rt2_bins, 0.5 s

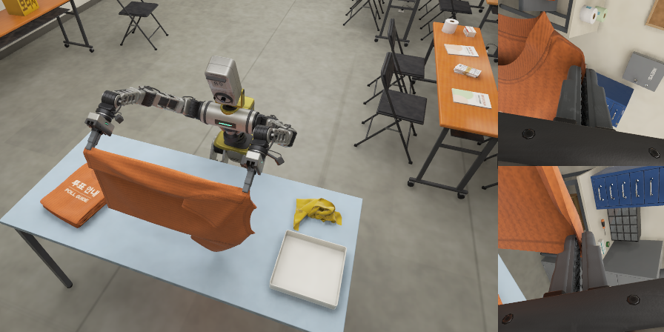R 679 -316 542, 88 0 -47, 47 0 88, 5. L 678 314 542, 89 1 -46, 46 0 89, 3. Base. Camera 1376 559 1430, -66 -22 -72, -33 94 1

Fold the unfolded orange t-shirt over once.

0 128 128 128 128 128 128 240 128 128 128 128 128 128 255 128 128 128
